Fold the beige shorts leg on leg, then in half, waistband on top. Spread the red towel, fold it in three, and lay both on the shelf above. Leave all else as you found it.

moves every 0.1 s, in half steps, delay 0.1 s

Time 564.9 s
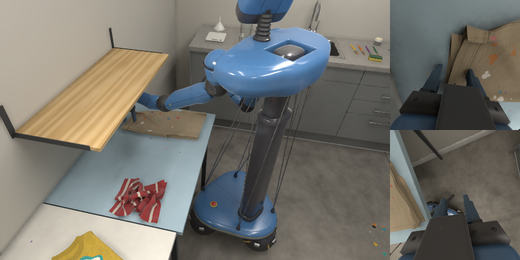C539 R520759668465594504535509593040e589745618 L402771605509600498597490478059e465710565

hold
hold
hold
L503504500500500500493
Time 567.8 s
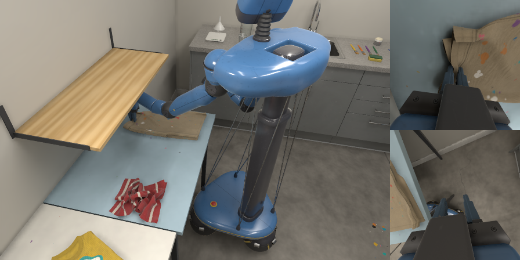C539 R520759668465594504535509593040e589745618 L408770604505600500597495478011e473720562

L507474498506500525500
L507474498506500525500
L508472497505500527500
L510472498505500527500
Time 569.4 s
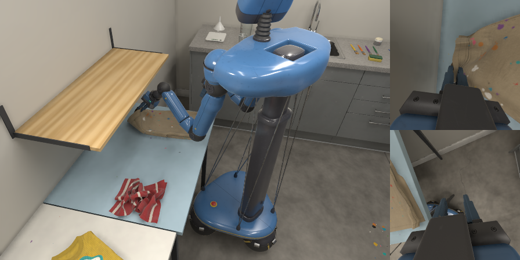C539 R520759668465594504535509593040e589745618 L422744601432571516570570484011e510745545

L549460489503500517500
L542466490503500514500
L531476493503500511500
L514486497
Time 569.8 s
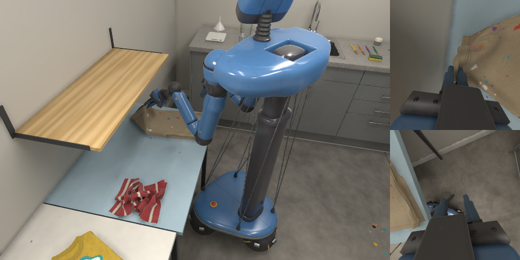C539 R520759668465594504535509593040e589745618 L432736598423561518559579486011e519748539

L504496498
hold
hold
hold
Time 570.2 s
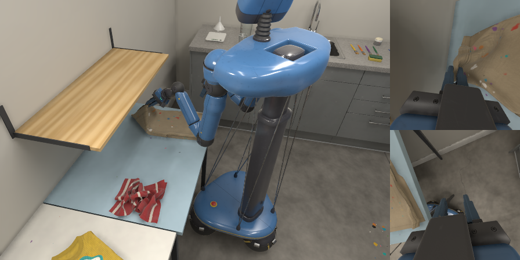C539 R520759668465594504535509593040e589745618 L434734598421559518558581487011e520748538

hold
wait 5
B499499500
B493495500
B483489500
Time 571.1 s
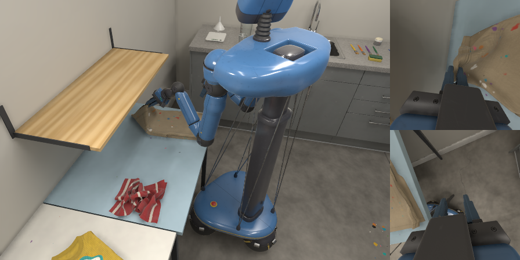C539 R520759668465594504535509593040e589745618 L434734598421559518558581487011e520748538

B473482500
B466476500
B460472500
B457470500
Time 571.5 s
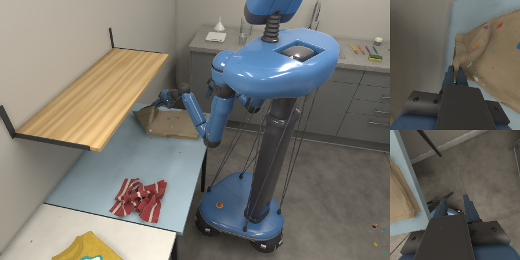C539 R532759665465594504535509593040e602745615 L446734595422559518558581487011e532748535

B458470501
B461472501
B465476500
B472481500
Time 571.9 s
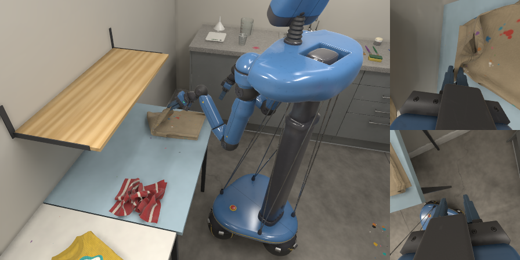C539 R555759660465594504535509593040e624745610 L469734590421559518558581487011e555748530

B482487500
B492494500
hold
hold
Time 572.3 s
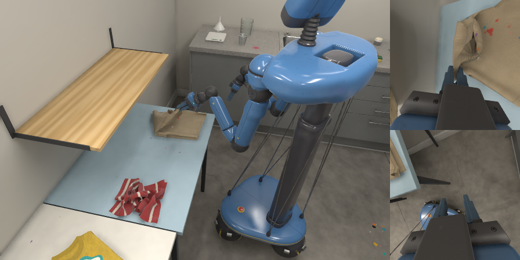C539 R566759658465593504535509593040e635745608 L481733587421559518557581487011e566748527

hold
hold
hold
hold
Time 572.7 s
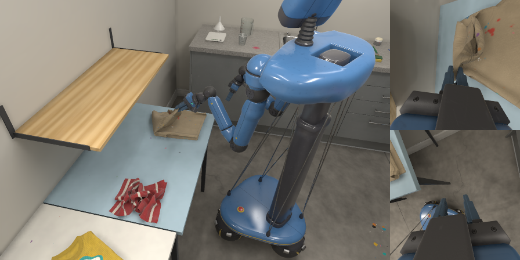C539 R564759658465594504535509593040e634745608 L479734588421559518558581487011e565748528

hold
hold
hold
hold
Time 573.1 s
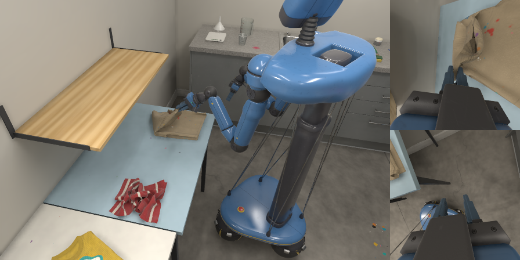C539 R565759658465594504535509593040e635745608 L479734588421559518558581487011e566748527

hold
hold
L508506497
L518514495500500497500
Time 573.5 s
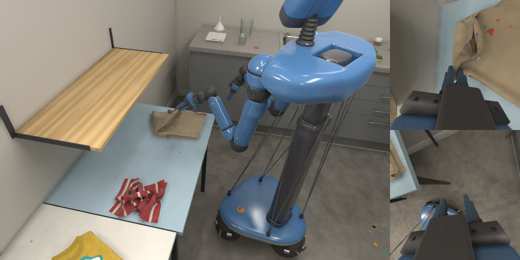C539 R565759658465594504535509593040e635745608 L480734588421559518558581487011e566748527

L531522493
L539530490498500496500
L539534490498500496500
L537536490498500496500
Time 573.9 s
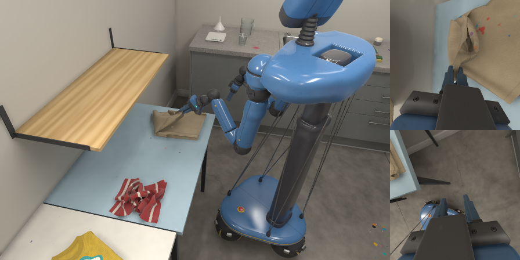C539 R565759658465594504535509593040e635745608 L486739586423561518559579487011e570749523

L535538492498500496500
L535538492500500494500
L532538492498500493500
L532540492498500493500
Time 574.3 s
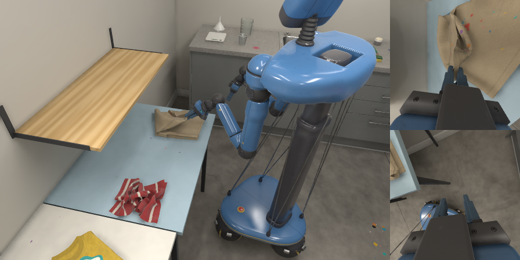C539 R565759658465594504535509593040e635745608 L494748584425564517562577486011e575749515

L531542493498500490500
L529544492497500489500
L528546494497500486500
L525546494498500487500
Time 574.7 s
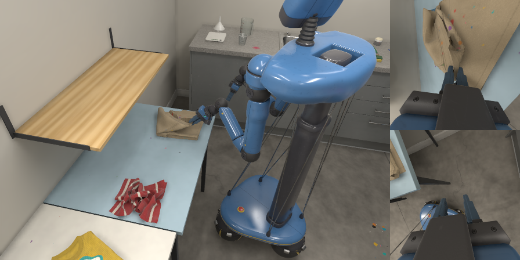C539 R565759658465594504535509593040e635745608 L500757583429569516567573485011e578749510

L521536495498500490500
L515524495498500493500
L508514497
hold
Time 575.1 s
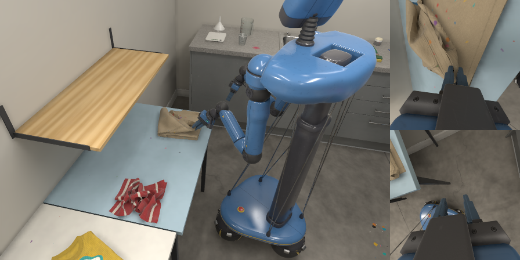C539 R565759658465594504535509593040e635745608 L505765582435574515572567484011e580748507

hold
hold
L503498500498500496509
L507496498498500493516
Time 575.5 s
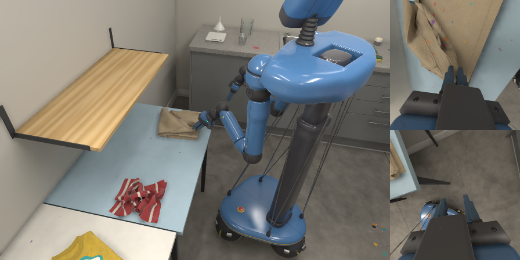C539 R565759658465594504535509593040e635745608 L505766581435575515573566483011e580748506

L513496498497500489500
L518498495495500485521
L525496494497500483500
L531496493497500486503
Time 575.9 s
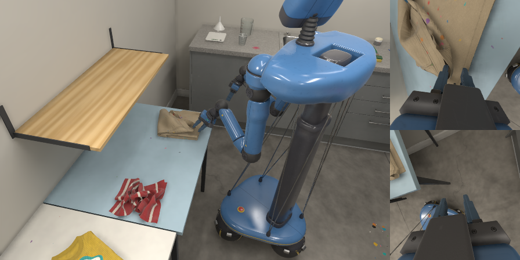C539 R565759658465594504535509593040e635745608 L509765581443581513579559482032e579749509

L531496493498500490500
L528494494498500493500
L522488494500500497500
L518482495502500504500
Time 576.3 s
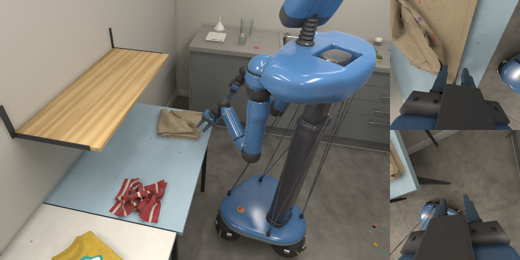C539 R565759658465594504535509593040e635745608 L515764579448585512583553481035e579749509

L514480497
L510484498500500503500
L504492498500500503500
hold
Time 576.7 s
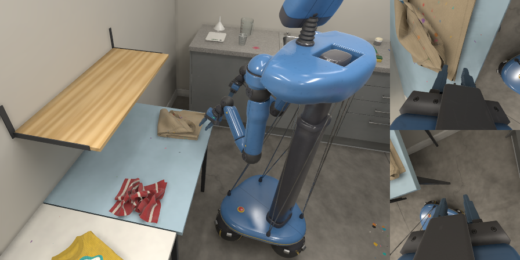C539 R565759658465594504535509593040e635745608 L518760579446583512581556481035e579748507

L500500500
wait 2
R500494500 L500494500
R500482500e500484500 L500482500e500484500
R500470500e501466499 L500468500e501466499
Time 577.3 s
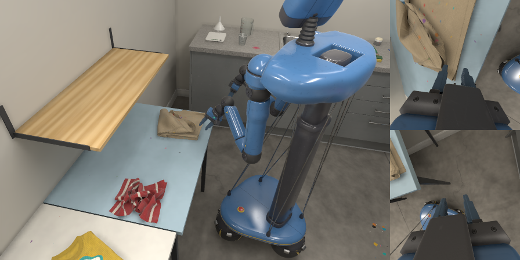C539 R565758658465594504535509593040e635745608 L518759579446583512581556481035e579748507

R500458500e500458500 L500458500e500458500
R501448499e497458503 L501450499e499460504
R500448500e496458504 L500450500e499460504
R500458500e499458501 L500456500e499460501
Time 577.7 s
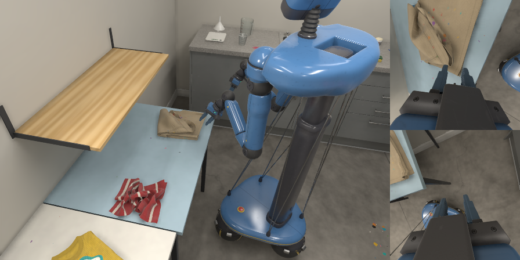C539 R565748658465594504535509593040e634737608 L518749579446583513581556481035e578740507

R500462500e501460499 L500462500e500460500
R500460500e500460500 L500460500e500460500
R500460500e500460500 L500460500e500460500
R500462500e501460499 L500462500e501460499
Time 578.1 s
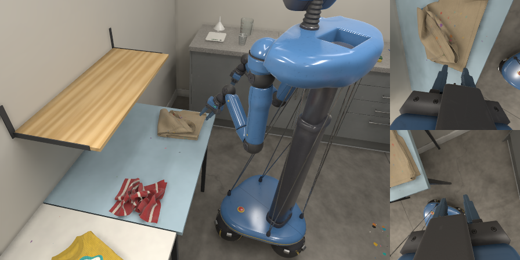C539 R565739658465594504535509593040e634728608 L518740579446583512581556481035e578731508

R500460500e501460499 L500460500e501460499
R500460500e500460500 L500460500e501460499
R500468500e503462497 L500468500e501460496
R501482499e505472494 L500482500e504468493
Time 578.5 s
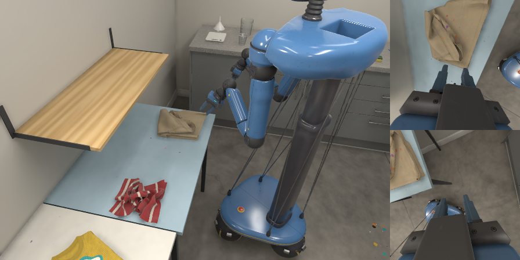C539 R565730658465594504535509593040e634718608 L518731579446583513581556481035e578722507

R501494499
hold
hold
hold
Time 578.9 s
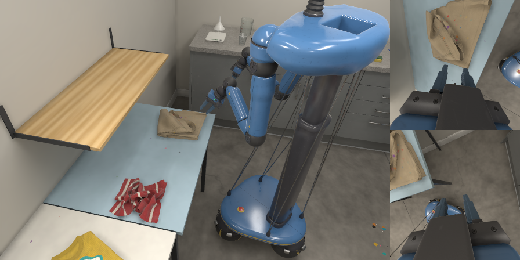C539 R565729658465594504535509593040e635715608 L518730579446583512581556481035e579718507

hold
L492502506503494497500
L482508513505488491503
L470514524507482487500
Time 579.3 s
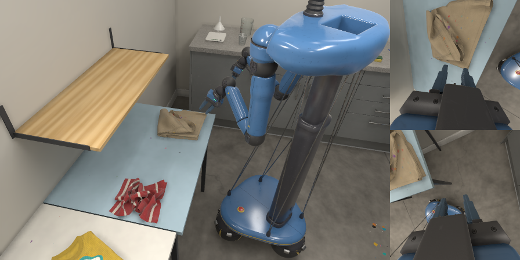C539 R565729658465594504535509593040e635715608 L517731580447584512582554485035e578718508

L460516528509476484505
L457518531511474483500
L458518532511474483507
L460518531511474483500
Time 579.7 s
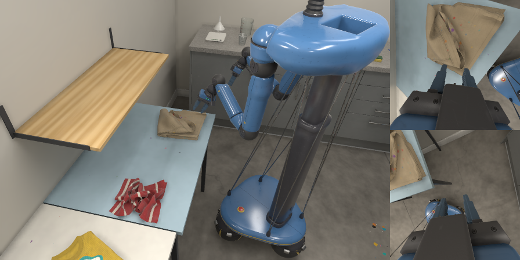C539 R565729658465594504535509593040e635715608 L508735586456589509590544504042e573719519

L460518531511474483500
L458518532511476483500
L458516532511476483505
L458516532511474483500
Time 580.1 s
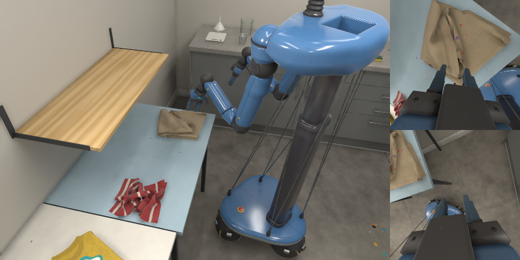C539 R565729658465594504535509593040e635715608 L498739593467594509592530525047e564717529

L458518532509474484500
L458518532511474486500
L461516532512476484503
L468512525510480487500
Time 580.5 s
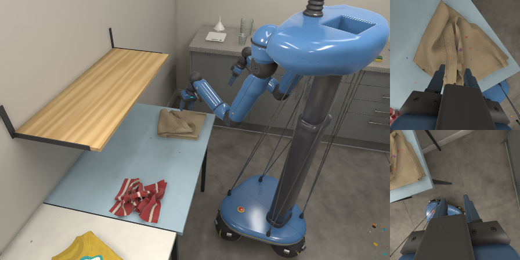C539 R565729658465594504535509593040e635715608 L489743601477597511588516545050e555714538

L478508518505486491500
L489504509504494496500
hold
L500498500500500500500
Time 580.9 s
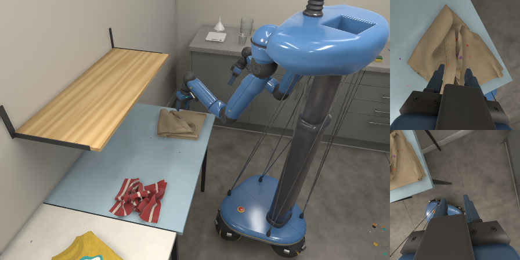C539 R565729658465594504535509593040e635715608 L485745604482597513584509553050e549712542

hold
hold
B501498507
B502494519
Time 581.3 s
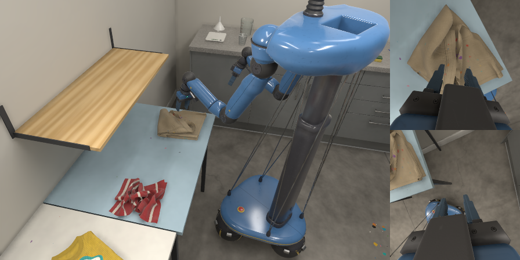C539 R565729658465594504535509593040e635715608 L485745604482597513584509553050e549711542

B503489533
B504485544
B506482554
B507479562
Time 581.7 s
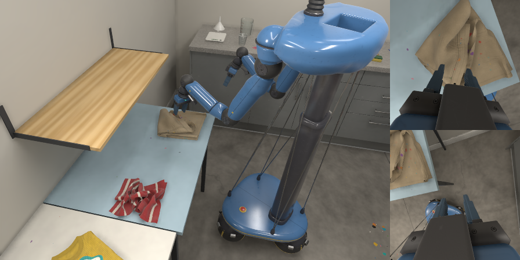C539 R554729655465594500524509597040e631715612 L481745592480597511578509562050e551711538

B508478569
L500500500 B508477573
B508477573
B508477571
